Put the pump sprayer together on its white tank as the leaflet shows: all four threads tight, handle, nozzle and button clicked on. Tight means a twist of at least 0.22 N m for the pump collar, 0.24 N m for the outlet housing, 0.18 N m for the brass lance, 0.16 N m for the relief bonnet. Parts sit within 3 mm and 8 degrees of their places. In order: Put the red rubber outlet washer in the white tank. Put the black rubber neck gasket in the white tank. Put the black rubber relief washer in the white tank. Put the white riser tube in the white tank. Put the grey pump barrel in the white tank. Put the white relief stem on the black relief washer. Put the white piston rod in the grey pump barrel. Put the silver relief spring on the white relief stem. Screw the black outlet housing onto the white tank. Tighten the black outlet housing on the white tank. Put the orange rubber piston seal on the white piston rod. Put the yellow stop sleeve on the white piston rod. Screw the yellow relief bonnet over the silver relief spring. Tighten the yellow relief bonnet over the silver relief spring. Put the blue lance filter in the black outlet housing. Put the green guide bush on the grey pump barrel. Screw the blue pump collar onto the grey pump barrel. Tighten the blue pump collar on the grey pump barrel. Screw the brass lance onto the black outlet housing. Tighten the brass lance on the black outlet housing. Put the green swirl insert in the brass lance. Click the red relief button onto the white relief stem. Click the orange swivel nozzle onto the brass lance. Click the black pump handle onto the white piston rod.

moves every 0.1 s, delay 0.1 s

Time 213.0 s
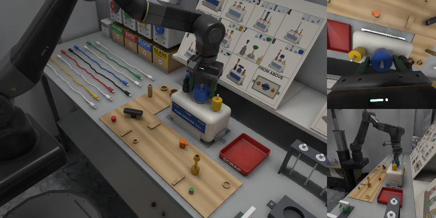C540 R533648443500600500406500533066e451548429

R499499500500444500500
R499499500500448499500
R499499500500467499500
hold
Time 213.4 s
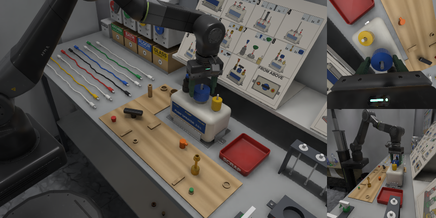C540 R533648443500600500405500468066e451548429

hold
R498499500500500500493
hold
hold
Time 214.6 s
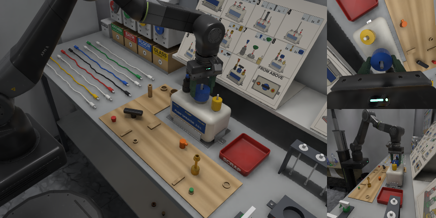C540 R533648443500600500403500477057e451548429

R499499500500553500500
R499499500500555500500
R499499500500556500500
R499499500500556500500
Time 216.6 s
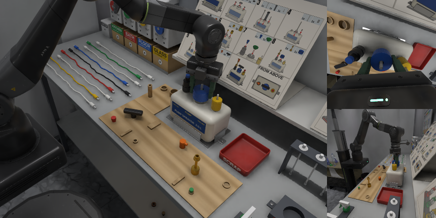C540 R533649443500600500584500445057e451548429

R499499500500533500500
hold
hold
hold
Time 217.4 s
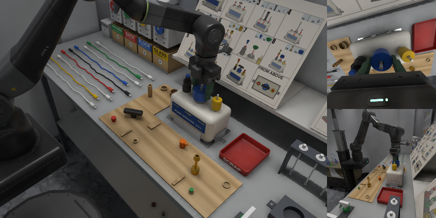C540 R533649443500600500556500417064e451548429

R499499500
hold
R498499500500487500500
R498499500500465500500
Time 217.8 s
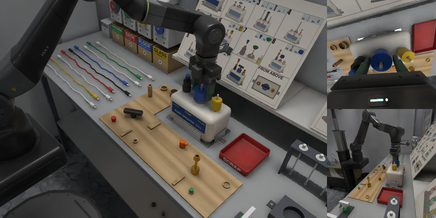C540 R533649443500600500558500418065e452548429

R499499500500450500500
R499499500500445500500
R499499500500443500500
R498499500500443500500
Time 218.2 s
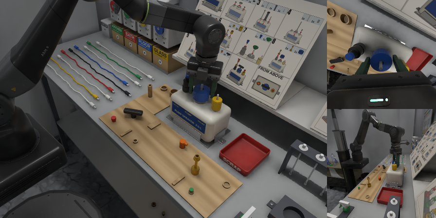C540 R533649443500600500597500477065e452548429

R498499500500444500500
R499499500500444500500
R499499500500443500500
R499499500500443500500
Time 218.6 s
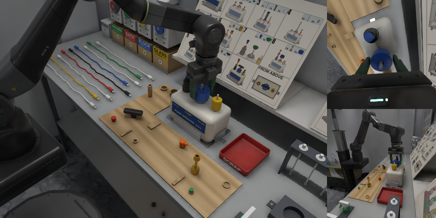C540 R533649443500600500576500565065e451548429

R498499500500444500500
R499499500500444500500
R499499500500443500500
R499499500500443500500
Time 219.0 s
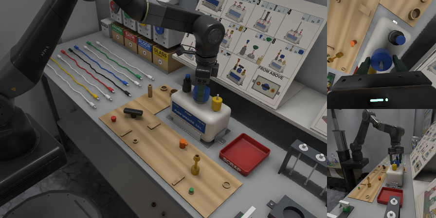C540 R533649443500600500514500599065e451548429

R498499500500444500500
R498499500500444500500
R499499500500444500500
R499499500500443500500
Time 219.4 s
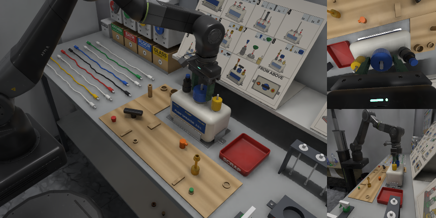C540 R533649443500600500428500570065e451548429

R499499500500443500500
R498499500500444500500
R499499500500444500500
R499499500500443500500
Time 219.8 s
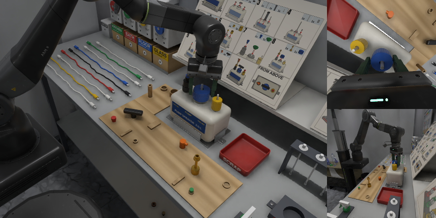C540 R533649443500600500400500504065e452548429

R499499500500443499500
R498498500500444499500
R498498500500444500500
R499499500500444500500
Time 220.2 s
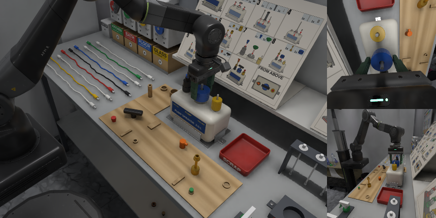C540 R533648443500600500430500429065e451548429

R499500500501444500500
R498499500500443500500
R499499499500456500500
R499499500500478500500
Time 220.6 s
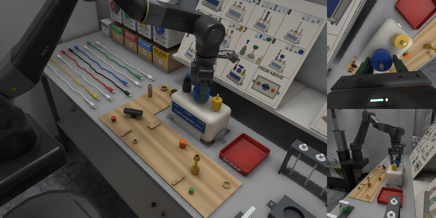C540 R533649443500600500504500400065e452548429

hold
hold
R498498500500500500493
hold
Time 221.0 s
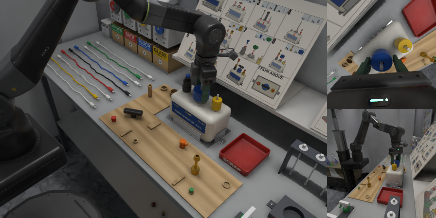C540 R533649443500600500514500401065e452548429

R499499500
hold
R499499500500500499493
hold
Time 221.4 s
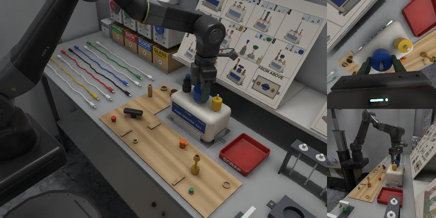C540 R533649443499600500514500401058e452548429

R499499500500500500493
R499499500500500500504
R499499500500513500500
R499499500500534500500
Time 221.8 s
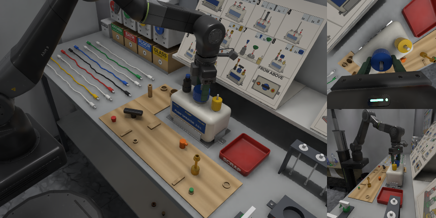C540 R533649443500600500508500400057e452548429

R499499500500549500500
R499499500500555500500
R499499500500556500500
R499499500500555500500
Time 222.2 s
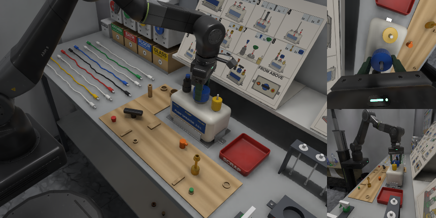C540 R533649443500600500445500417057e452548429

R499499500500555500500
R499499501500555500500
R499499501500555500500
R499499501500556500500
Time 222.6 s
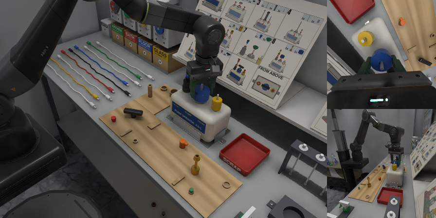C540 R533649443500600500402500483057e451548429

R499499501500556500500
R499499501500555500500
R499499500500555500500
R499499500500555500500
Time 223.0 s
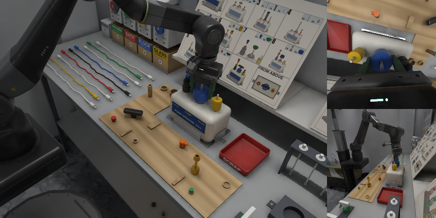C540 R533649443500600500420500560057e451548429

R500499500500555500500
R500499500500556501500
R500499500500556501500
R500499500500555500500
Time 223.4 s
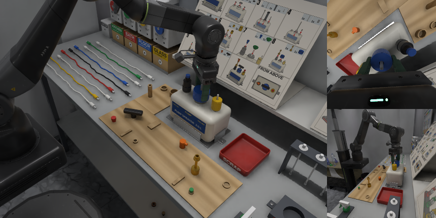C540 R533649443500600500489500599057e451548429

R500499500500555500500
R500499500500556500500
R500499500500556500500
R500499500500555500500
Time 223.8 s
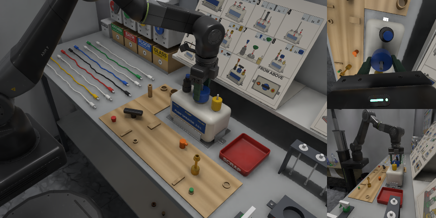C540 R533649443500600500565500576057e452548429

R500499500500543500500
R499499500500523500500
R499499500
hold
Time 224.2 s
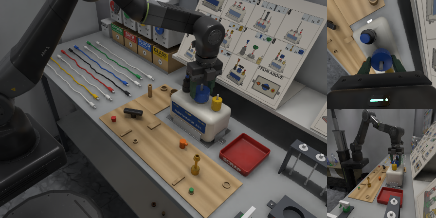C540 R533649443500600500593500537057e452548429

hold
R499499500500515500500
R499499500499526500500
R499499500499521500500
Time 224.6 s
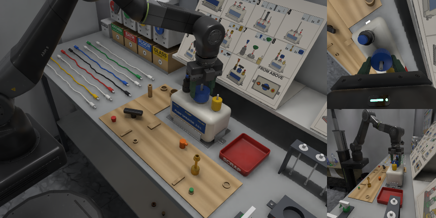C540 R533649443500600500596500526057e452548429

R499499501500510500500
hold
hold
R499499500500503500514
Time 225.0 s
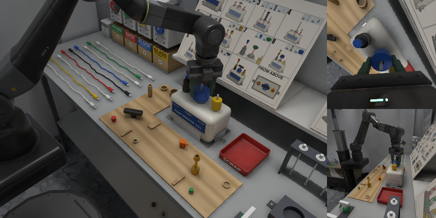C540 R533649443500600500599500515057e452548429

R499499500500503500508
hold
hold
hold
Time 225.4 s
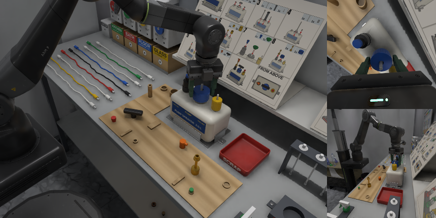C540 R533649443500600500599500514065e452548429

hold
hold
hold
R499485500500495500500
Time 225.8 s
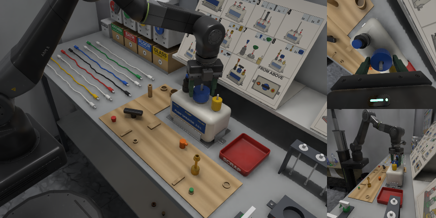C540 R533649443500600500599500513065e452548429

R499471499500489500496
R498463495500477500500
R497464490500466500493
R496472483500460500500
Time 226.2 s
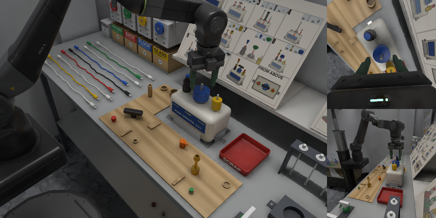C540 R533636441500600500590500543058e448543427

R496483477500459500496
R495497469500459500500
R494507464500459500497
R493517459500461500500
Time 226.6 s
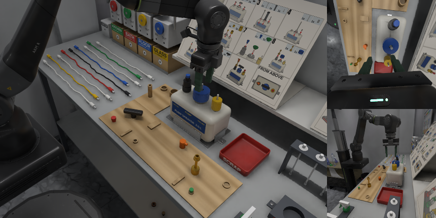C540 R531633429500600500549500587051e446540420

R493523458500462500497
R493525457500463500500
R493526457500464500497
R493526457499464500500
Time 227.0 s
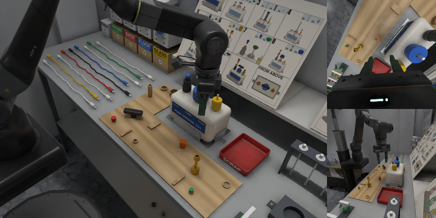C540 R529644410500600500497500600045e448540413

R493526457499463499496
R493525457500463499500
R493524458500465500500
R495520466500471500500
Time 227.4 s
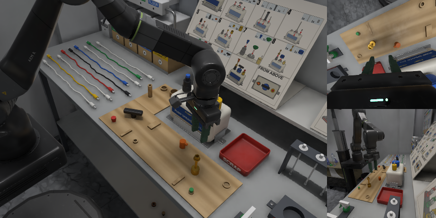C540 R526655392500600500447500585041e452543404

R496515475499478500500
R497507486499488500500
hold
R499499500
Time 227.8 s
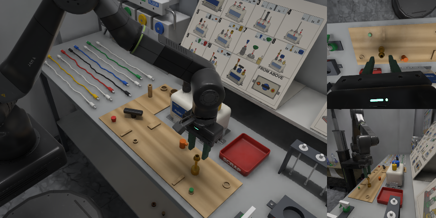C540 R526660385500600500430500572041e454545401

hold
hold
hold
hold
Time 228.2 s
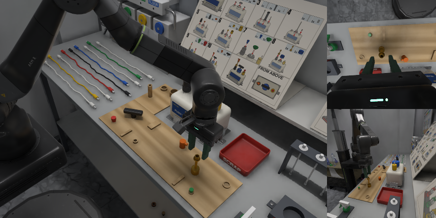C540 R526660385500600500431500572041e454545401

R498511500
R498522500
R498530500
R499530500500500499500
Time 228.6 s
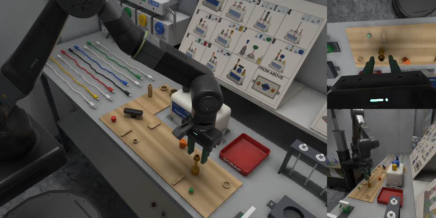C540 R526666385500600500431500572041e456547401

R498530500
R499528500
R499521500
R499513500
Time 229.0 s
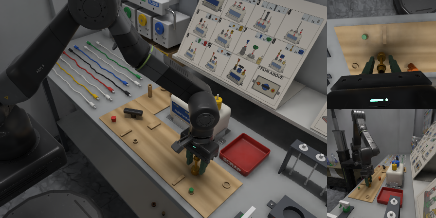C540 R525679385500600500431500572041e462553401

hold
R498501500
hold
R499499500500500500493
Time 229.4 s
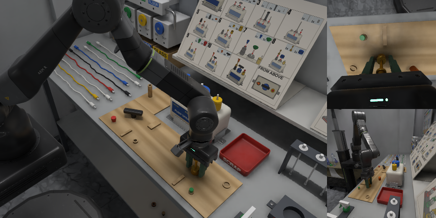C540 R525681385500600500431500572041e463555401

hold
hold
hold
R499499500500500500493
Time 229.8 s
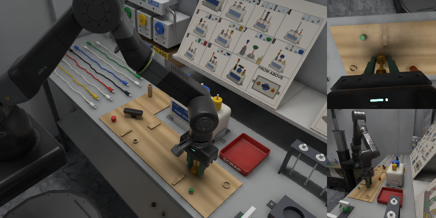C540 R525681385500600500431500572034e463555401

hold
R499499500500500500493
hold
hold
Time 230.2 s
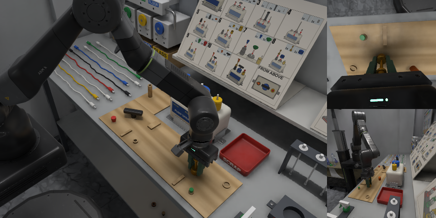C540 R525681385500600500431500572025e463555401

hold
R499499500500500500493
R499499500500500500504
hold
